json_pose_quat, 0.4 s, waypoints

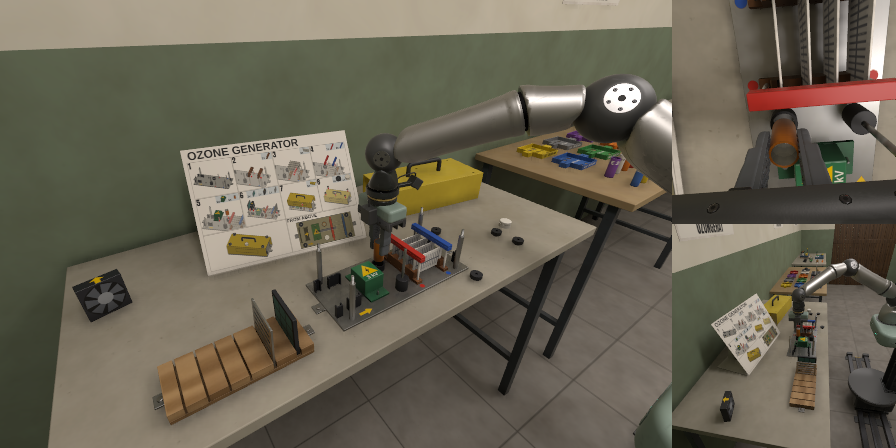R 636 273 69, 0 0 -100, -100 0 0, 24. Base. Camera 136 697 511, 74 -45 -51, -53 -85 -1
{"arm": {"position": [0.636, 0.273, 0.069], "rotation": [0.001, 0.708, -0.706, -0.001], "gripper": 0.024}, "base": [0.000, 0.000, 0.000]}

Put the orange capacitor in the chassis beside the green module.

{"arm": {"position": [0.636, 0.273, 0.061], "gripper": 0.014}}
